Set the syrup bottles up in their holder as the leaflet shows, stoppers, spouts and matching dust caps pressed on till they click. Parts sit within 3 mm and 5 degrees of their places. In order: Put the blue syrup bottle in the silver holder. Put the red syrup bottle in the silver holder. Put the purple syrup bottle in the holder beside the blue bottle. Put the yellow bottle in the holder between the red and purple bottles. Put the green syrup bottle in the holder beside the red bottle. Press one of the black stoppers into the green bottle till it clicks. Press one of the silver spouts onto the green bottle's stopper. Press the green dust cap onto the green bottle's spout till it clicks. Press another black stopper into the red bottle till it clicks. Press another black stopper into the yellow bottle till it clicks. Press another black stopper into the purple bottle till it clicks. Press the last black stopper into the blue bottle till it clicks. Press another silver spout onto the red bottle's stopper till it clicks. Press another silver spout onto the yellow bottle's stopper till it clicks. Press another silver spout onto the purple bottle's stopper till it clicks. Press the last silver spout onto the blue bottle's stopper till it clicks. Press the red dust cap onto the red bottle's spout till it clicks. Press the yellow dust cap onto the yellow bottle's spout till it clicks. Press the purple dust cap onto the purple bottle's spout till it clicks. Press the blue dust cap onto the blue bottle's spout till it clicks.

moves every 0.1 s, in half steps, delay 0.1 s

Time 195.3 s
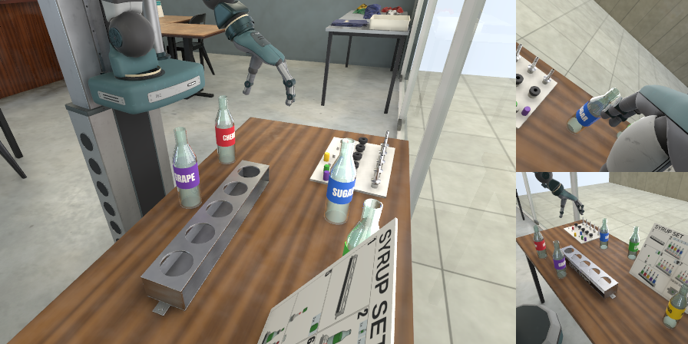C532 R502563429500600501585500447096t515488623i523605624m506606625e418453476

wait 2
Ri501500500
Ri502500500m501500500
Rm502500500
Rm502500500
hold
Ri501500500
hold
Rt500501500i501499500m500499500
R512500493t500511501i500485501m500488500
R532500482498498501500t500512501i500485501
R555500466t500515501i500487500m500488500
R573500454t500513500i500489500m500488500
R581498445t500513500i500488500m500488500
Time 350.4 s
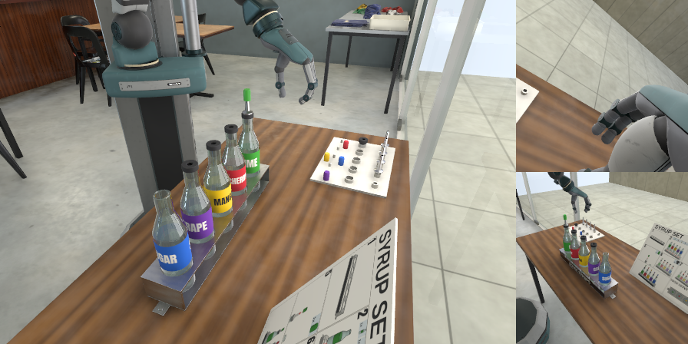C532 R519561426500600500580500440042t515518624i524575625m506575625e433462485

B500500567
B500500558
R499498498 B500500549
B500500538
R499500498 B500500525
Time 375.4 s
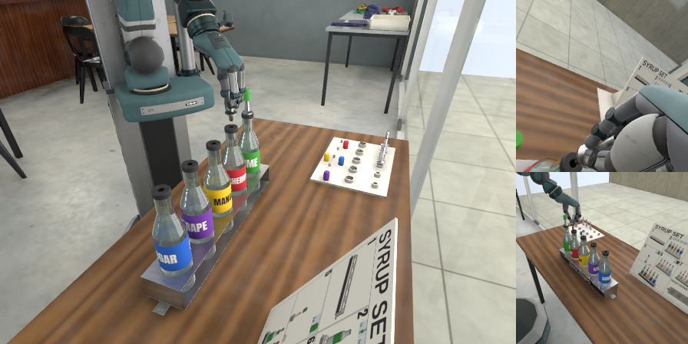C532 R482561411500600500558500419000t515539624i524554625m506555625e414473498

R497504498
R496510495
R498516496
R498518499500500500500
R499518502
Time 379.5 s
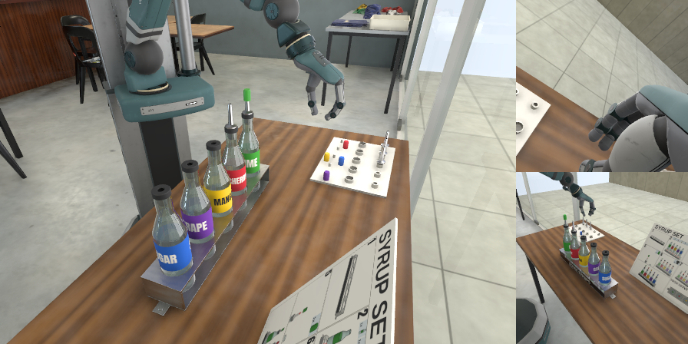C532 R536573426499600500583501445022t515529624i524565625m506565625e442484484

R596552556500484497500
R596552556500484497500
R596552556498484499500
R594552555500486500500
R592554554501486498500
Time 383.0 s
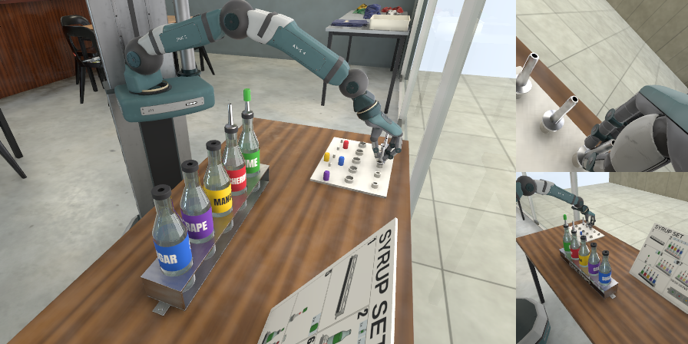C532 R588618455500600500595500469005t515536625i524554626m507556626e483529485

Rt500504499i499498499m500499499
Rt501508497i499498499m500498498
Rt501513496i498497498m499497497
R498496499i499496498
R497476498t501510497i499495498m499495497
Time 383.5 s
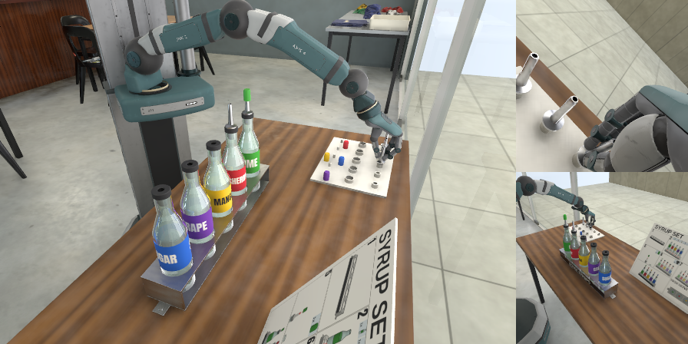C532 R588618455500600500595500469001t515538624i524552625m506556625e483529485

R490450493
R467434481500504500500t501508497i499496499m500494497
R442428467500508500500
R424432458500510500500
R415440454500510500500
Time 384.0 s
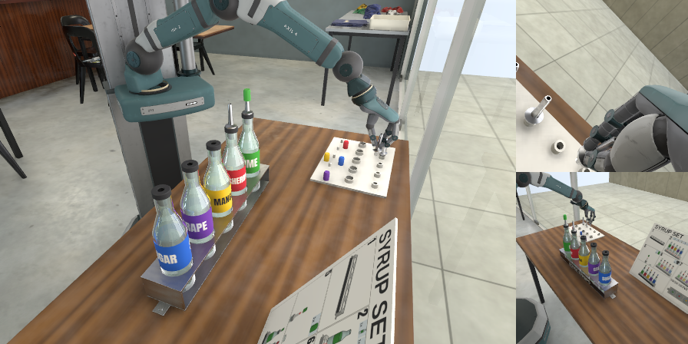C532 R580604451500600500594500466000t515539623i524551625m506556625e477518484

R413446450499512502500
R409448448500514503500
R409452448500514503500
R408454446500514503500
R408454446502516501500
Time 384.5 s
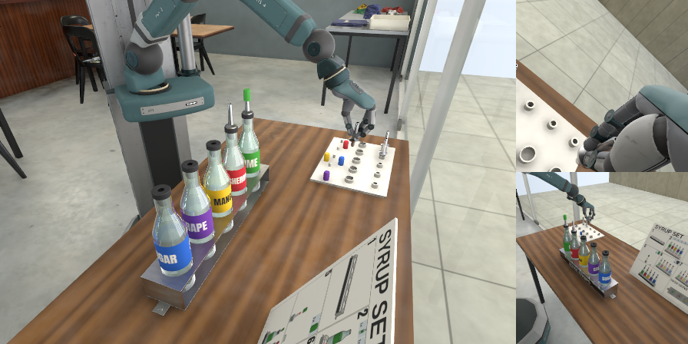C532 R558591438500600500590500455000t515539623i524551625m506556625e461499483

R408454446500516500500
R408454446499516502500
R406454445500516503500
R407454444500518503500
R407454444500518500500
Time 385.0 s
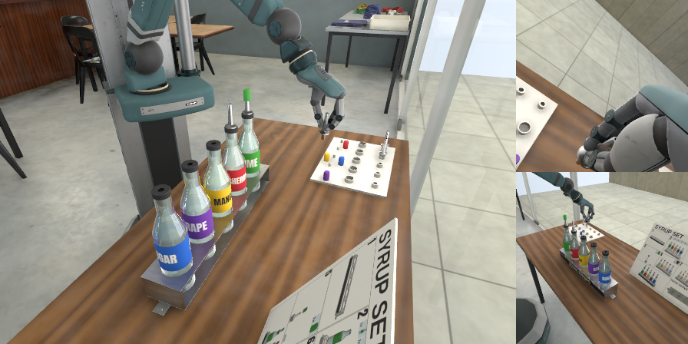C532 R534579425500600500582500443000t515539623i524551625m506556625e445487483

R406454445500518500500
R406454445500518503500
R406454445500520503500
R407454444502520501500
R404454444500520500500
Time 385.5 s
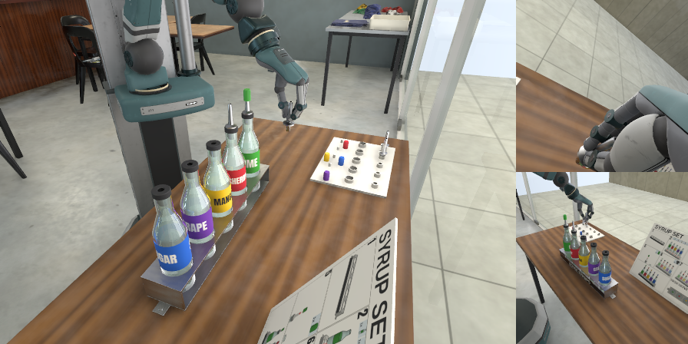C532 R511567412500600500571500430000t515539623i524551625m506556625e431480486

R404454444499520502500
R403458443500522500500
R401464442502522501500
R400478443502522501500t500508498i499497499m500493497
R403492443499522502500
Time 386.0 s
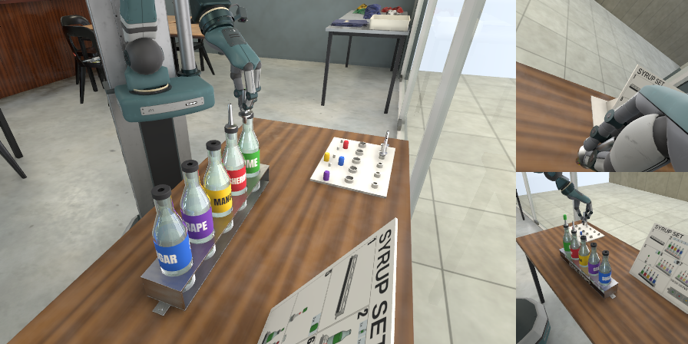C532 R487557399500600500557500418000t515539623i524551625m506556625e421476489

R425514457499516502500
R453532473499510502500
R478530486
R489514494500502500500
hold
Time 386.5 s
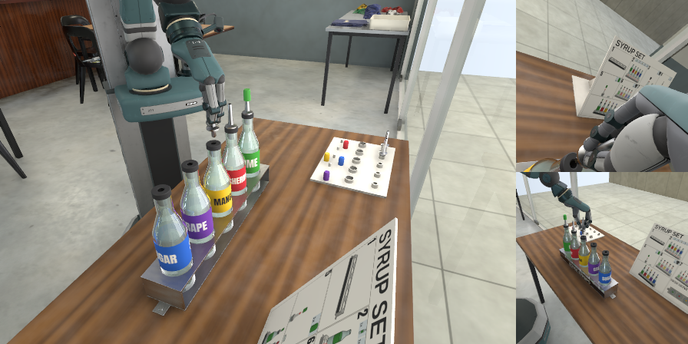C532 R474561391500600500548500412000t515538624i524551625m506556625e418476487

hold
R500506497
R498512496
R500516497
R500516500500500500500
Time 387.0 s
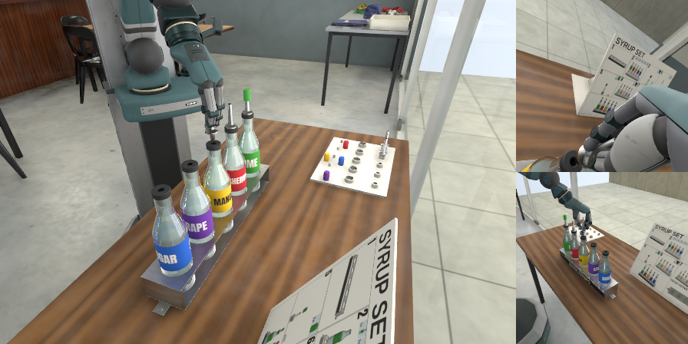C532 R474562391500600500547500412000t515538624i524551625m506556625e418476487

R500518500
R500518500
R499512502
hold
hold
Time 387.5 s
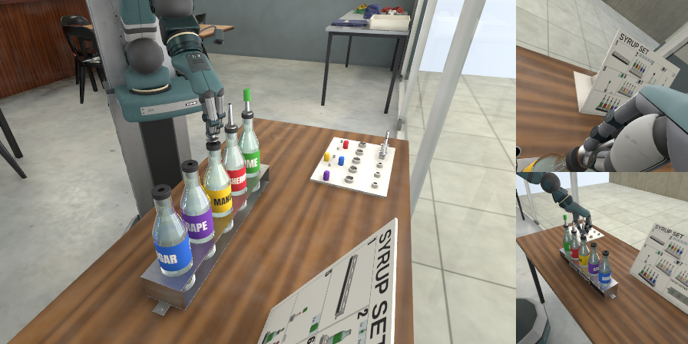C532 R474566391500600500547500412000t515538624i524551625m506556625e419477485

hold
R502508501
R500516503
R500524503
R500526500
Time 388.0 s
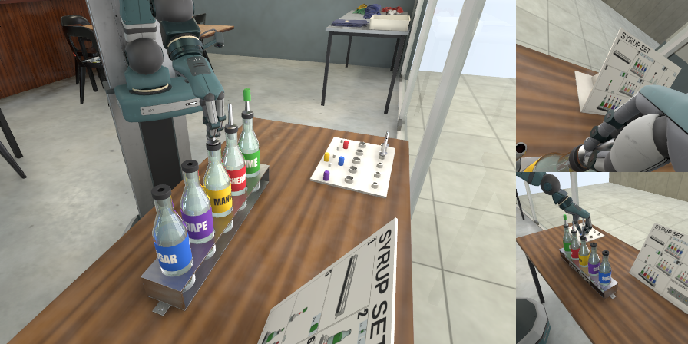C532 R474568391500600500548500412000t515538624i524551625m506556625e419477485

R500532500
R499538502i499499499
R500532503t501509497i499497499m500495499
hold
hold
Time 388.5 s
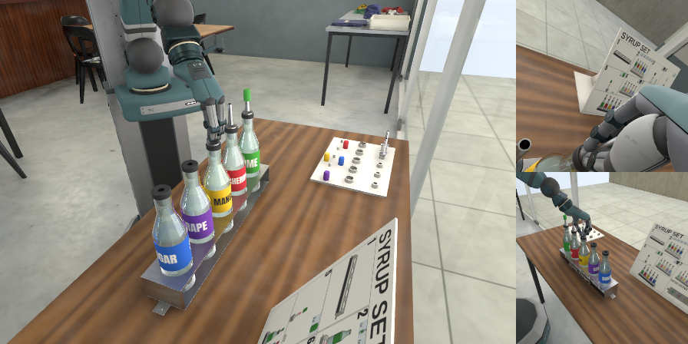C532 R474570391501600498547498412000t516537624i524550624m506555624e420477484

hold
R498524503t500505498i499499499m500498499
R498516503t500501500i500501500m499500500
R499506502t500498500i500502500m500502500
R499494502t500496500i500504500m500504500
R500468500t500491500i502514501m501510501
R502440501t500492500i500516501m501511501
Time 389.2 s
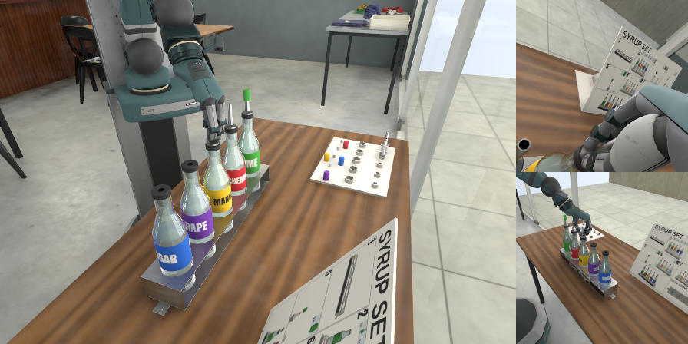C532 R474570391500600500548500412004t516535624i524552624m506557624e419477484

R503414502500498500500t500495500i500512501m500507501
R512402504i499504500m500502500
R540410510500492500500m500499500
R569436521500486500500
R591480528502480501500
